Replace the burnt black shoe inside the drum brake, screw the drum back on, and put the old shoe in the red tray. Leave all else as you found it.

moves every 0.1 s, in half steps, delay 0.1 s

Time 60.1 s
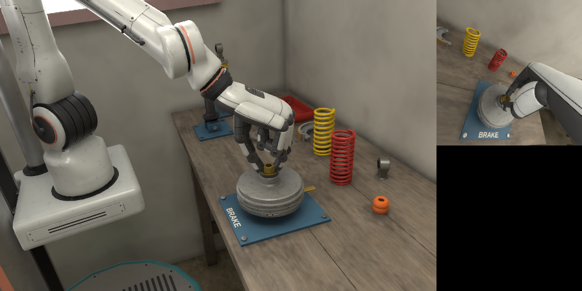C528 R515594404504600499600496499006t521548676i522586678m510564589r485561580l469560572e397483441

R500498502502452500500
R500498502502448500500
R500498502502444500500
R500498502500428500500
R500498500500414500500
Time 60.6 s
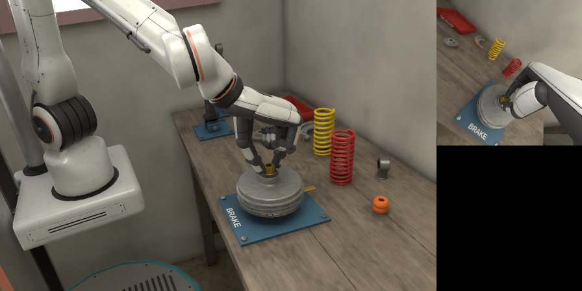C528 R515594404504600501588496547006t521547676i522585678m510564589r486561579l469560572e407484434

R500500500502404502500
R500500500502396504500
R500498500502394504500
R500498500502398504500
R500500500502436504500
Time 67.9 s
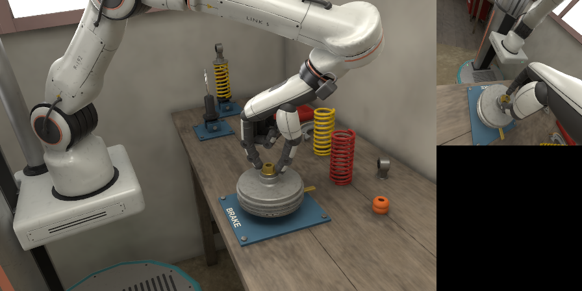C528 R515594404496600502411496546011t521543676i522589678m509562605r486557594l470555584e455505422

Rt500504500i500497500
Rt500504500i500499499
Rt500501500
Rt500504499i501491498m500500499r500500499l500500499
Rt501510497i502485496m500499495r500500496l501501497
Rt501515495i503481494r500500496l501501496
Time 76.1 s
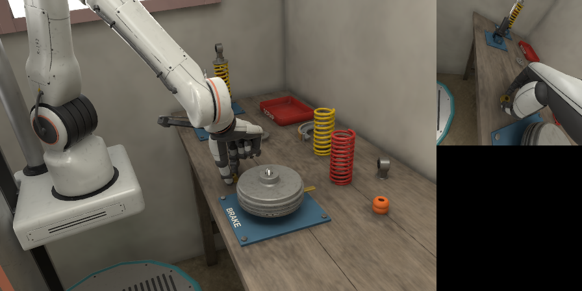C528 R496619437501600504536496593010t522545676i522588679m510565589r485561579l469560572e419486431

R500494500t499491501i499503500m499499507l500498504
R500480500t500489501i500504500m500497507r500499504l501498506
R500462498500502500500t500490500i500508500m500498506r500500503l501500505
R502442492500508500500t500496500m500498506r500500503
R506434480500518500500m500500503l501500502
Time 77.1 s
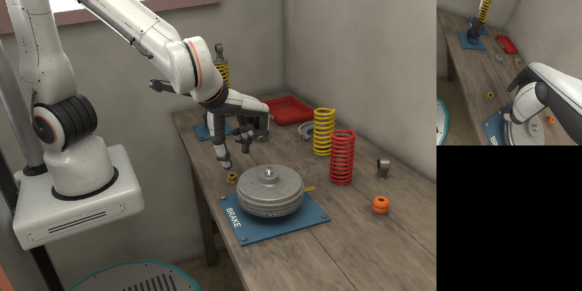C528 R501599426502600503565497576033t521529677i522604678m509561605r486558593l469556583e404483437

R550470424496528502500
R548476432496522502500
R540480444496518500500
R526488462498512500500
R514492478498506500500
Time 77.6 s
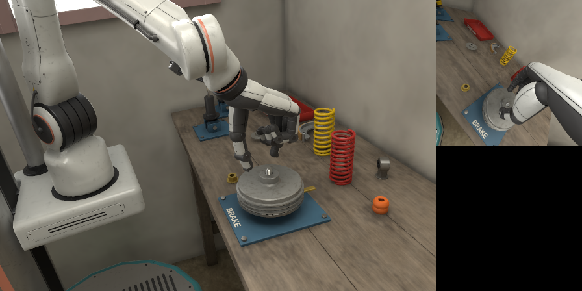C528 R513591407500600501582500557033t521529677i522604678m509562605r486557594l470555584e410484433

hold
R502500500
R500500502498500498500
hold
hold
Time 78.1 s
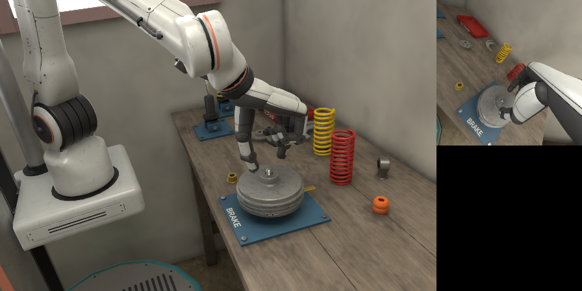C528 R515590404500600500584500554033t521529677i522604678m509562605r486557594l470555584e411484432

hold
hold
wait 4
R502508500
R502518498
R500530498
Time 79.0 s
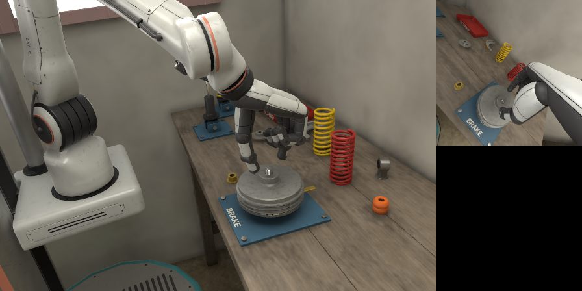C528 R516591404500600500584500554033t521529677i522604678m509562605r486557594l470555584e411484432

R498536498
R498532500500502500500
R500520500
R500508500
hold
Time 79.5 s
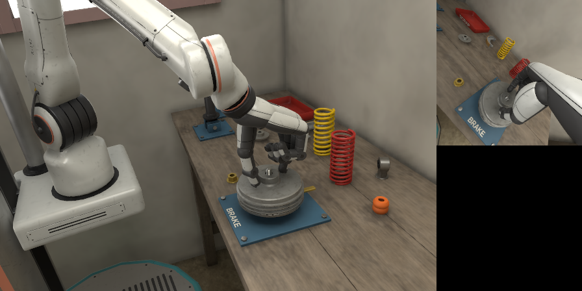C528 R516599403500600500584500554033t521529677i522604678m509562605r486557594l470555584e415485430

hold
hold
Rt500505500i500494500
hold
Rt500505500i500494500
Rt500504500i500494500
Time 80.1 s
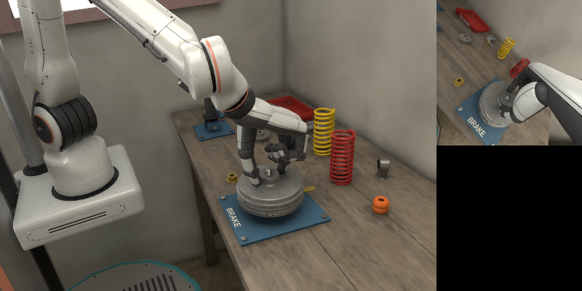C528 R516599403500600500584500554026t522533677i522599678m509562605r486557594l470555584e415485430

Rt500504500i500494500
Rt500504500i500498500
Rt500504499i500494498r500500499
Rt501513497i502485496m500500496r500500496l500501497
Rt502521494i503477493l501501496
Rt501523494i503476493m500500495r500500496
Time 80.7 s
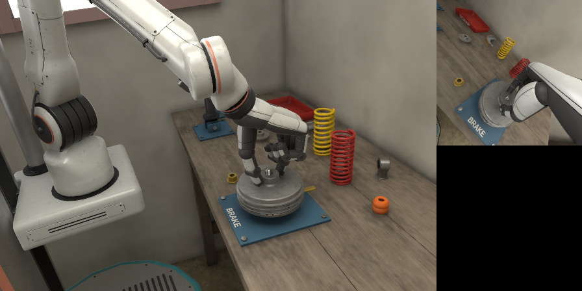C528 R516599403500600500584500554020t522537676i522595678m509562603r486557591l469556582e415485430

Ri503476493m500500495r500500496l501501497
Rt502523494r500500496l501501497
Rt502520495i503479494m500500496r500501496l500501497
Rt501513497i502486497m500500496r500501496l500501497
Rt501510498i502489498m500500496r500501496l500501497
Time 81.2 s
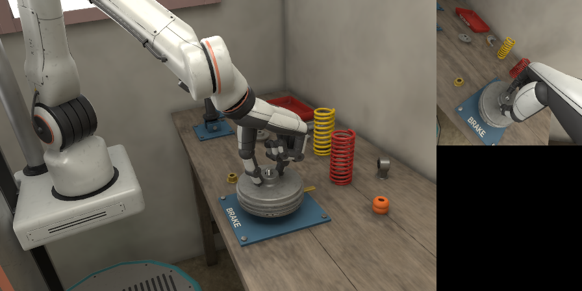C528 R516599403500600500584500554020t521537676i521594678m510562596r486558585l470558577e415485430

R500492502m500500496r500501496l500501497
R500478502m500501496r500501497l500501497
R500462500t501511498i502487497r500502498
R498448502t501514497i502485496m500502498r499502498
R498442500t501510498i501490498r499502499
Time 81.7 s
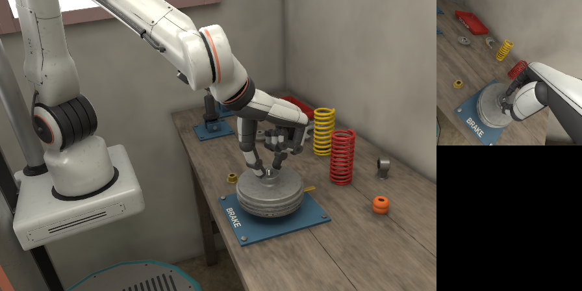C528 R516594403500600500584500554007t522545675i523584676m510563590r486560580l469559573e413485431

R500434500t500507498i500493498
R502438494500502500500t499492503i498509503m499498517r500497514l501496512
R500464492t499495503i499506503
R500490494502502502500t499497503i499504503
Rt500504501i500498501
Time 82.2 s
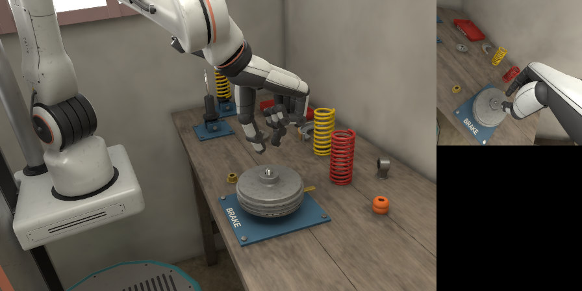C528 R516580402501600500585500553007t522546676i522585678m509562605r486557593l470555584e408484434

R500502500500500500500t500506500i500496500
Rt500507500i501494500
R498498502t500506500
Rt500505500i501495500
R500502500t500495500i499504500
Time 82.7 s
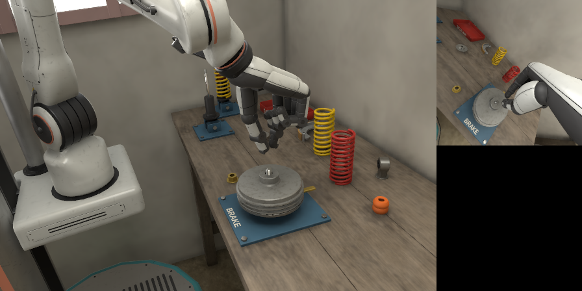C528 R516581402500600500585500553000t522554677i523579678m509562606r486557594l470555584e408484434

R500508500t499488500i498511500
R498514502t500483500i498518500
R498516502t500483500i499518500
R498518502t500485500i499515500
R498518502
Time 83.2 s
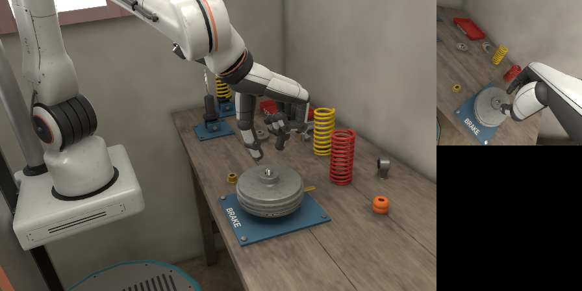C528 R516584402500600500585500553023t521536677i522598678m509562606r486557594l470555584e409484433

R500518502
R500516504
R498518504
R498516502
R498512500
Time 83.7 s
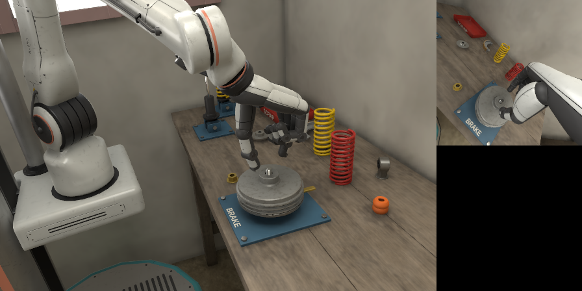C528 R516589403500600500585500553033t521529677i521603678m509562606r486557594l470555584e411484432

R498506502
hold
hold
R500498500
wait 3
R498508500
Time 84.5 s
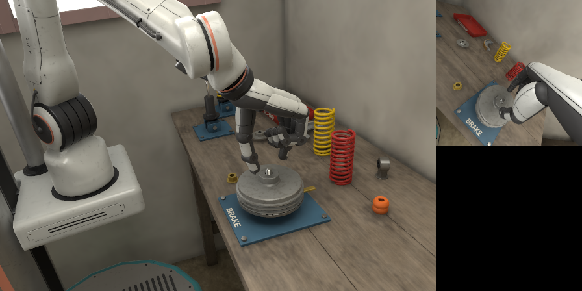C528 R516590403500600500585500553033t521529677i521603678m509562606r486557594l470555584e411484432

R498518500
R498530500
R500536500
R500532500
R500522500
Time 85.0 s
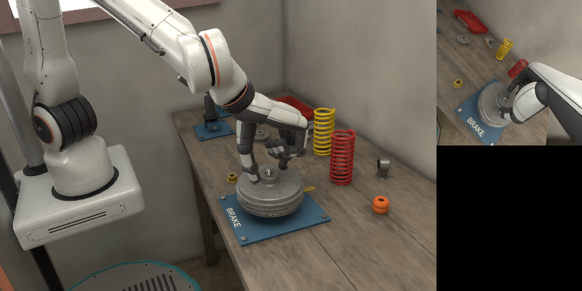C528 R516598403500600500585500553033t521529677i521603678m509562606r486557594l470555584e413485430

R498510500
hold
hold
hold
Rt500507500i500494500
hold
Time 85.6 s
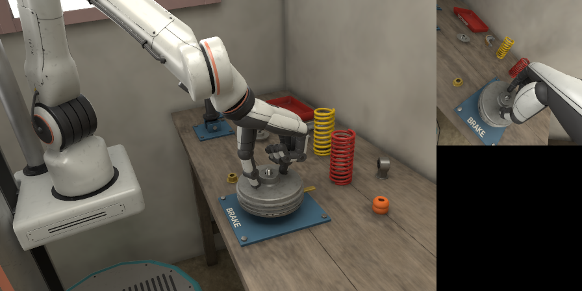C528 R516599403500600500585500553033t521529677i521604678m509562606r486557594l470555584e415485430

Rt500507500i500493500
Rt500506500i500493500
Rt500501500i500493500
Ri500492499
Ri500492499
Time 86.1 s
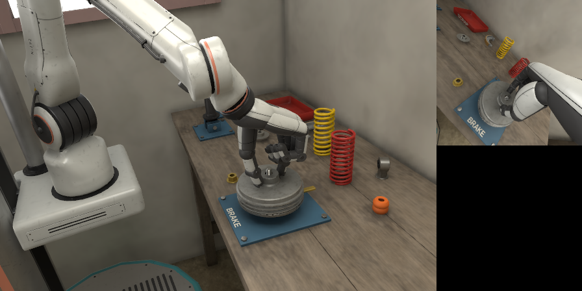C528 R516599403501600500585499553022t521535677i521595679m509562606r486557594l470555584e415485430

Rt501508498i501492498m500500499
Rt502519495i503483495m500500496r500500497l501501497
Rt502529492i504473491m500499495r500500496l501501496
Rt502531491i504471490m500500495r500500496
Rm500500495r500500496l501501496
Rt503530491m500500496r500500496
Rm500500496r500501496l500501497
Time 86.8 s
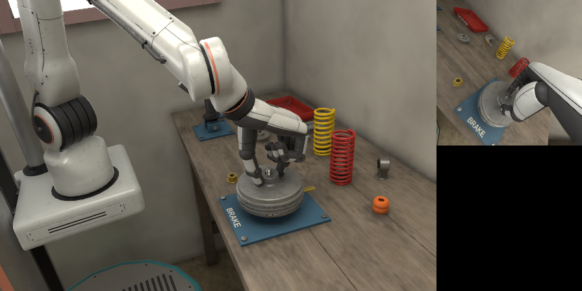C528 R516599403501600500585499553019t521538677i521593678m509562599r486557589l470557580e415485430

Rm500500496r500501496l500501497
R498500502m500500496r500501496l500501497
R498496502m500500496r500501496l500501497
R498492502t503526493i504474492m500501496r500501496l500501497
R498486502t503528492i505472491r500501497
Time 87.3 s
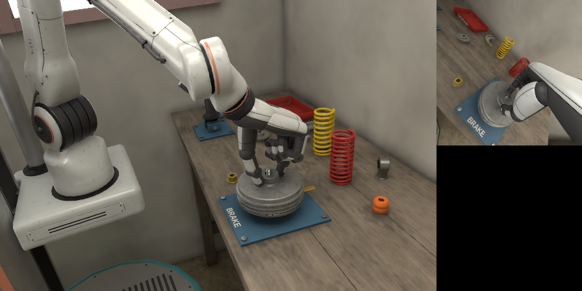C528 R516599403500600500585500553018t521538676i521593678m509562592r486559582l469558574e414485430

R498482500t504529491i505471490m500502498r499502498
R500478500
R500480502r499502499
R498482502
hold
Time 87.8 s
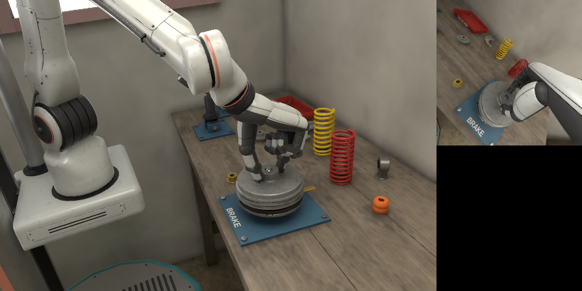C528 R516597403500600500585500553019t521538676i521593678m509564589r485560579l469559572e413485431

hold
hold
R500482500
R500468500
R498454500
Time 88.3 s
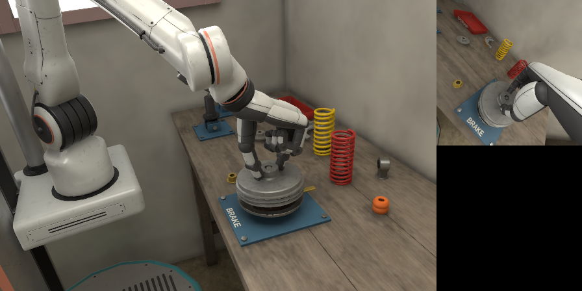C528 R516595403500600500585500553019t522538676i521593678m509564589r485561579l469559572e413485431

R498448502
R500438500
R502436496500502502500
R506446476500510502500
R512464452500518500500
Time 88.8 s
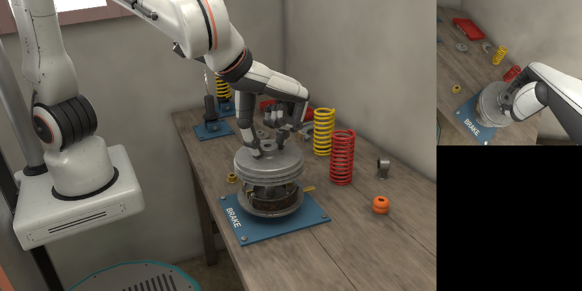C528 R516581403500600500585500552019t522538676i521593678m509564589r485561579l469559572e408484434

R518478428500526500500t501529491
R522484414500534500500
R524490408500536500500
R522500410498536500500
R522518414498534500500
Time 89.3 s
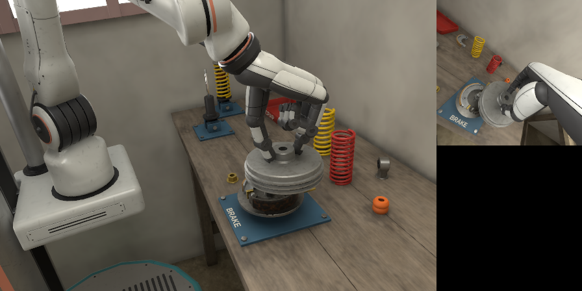C528 R521576383499600501596500528019t521538676i521593678m509564589r485561579l469559572e413485429

R520536420498532498500
R516560434496528498500
R512578450496522498500
R508592466496514498500
R502594480496508498500
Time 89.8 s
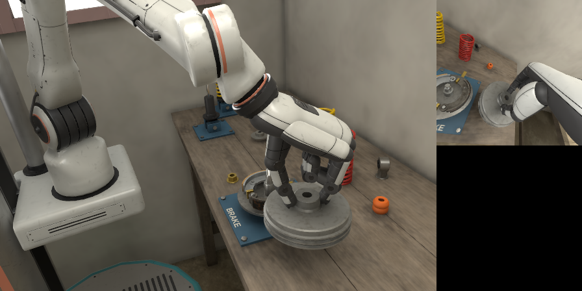C528 R527589363499600501600501501019t521538676i521593678m509564589r485561579l469559572e421488420

R500580494
R498564500
R498540502
R496524502
R498506502500502500500
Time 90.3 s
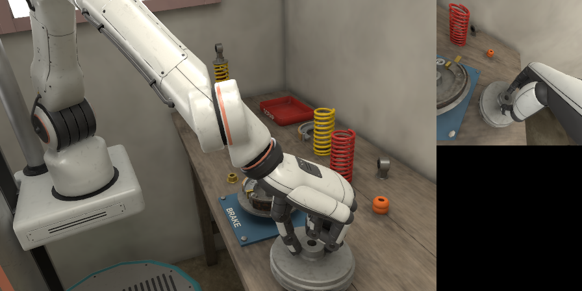C528 R527610360499600500600501497019t521538676i521593678m509564589r485561579l469559572e428492414

hold
hold
R498502502t502522494i503478493
R498500502t501508498i501492498
Rt500499500i500501500
